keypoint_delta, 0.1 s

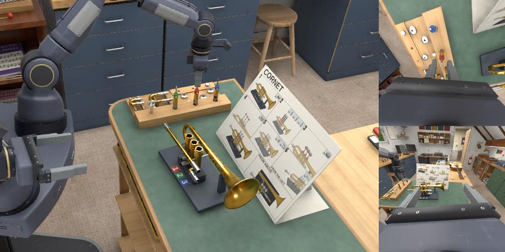R -196 732 736, 90 15 42, 44 -13 -89, 110. L 98 987 1383, -1 100 0, 2 0 -100, 25. Base. Camera 1130, 5 65 75, 100 -7 0

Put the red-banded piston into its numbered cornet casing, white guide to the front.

R500500500500500500500500500 L500513500500501500500501500 B500500500
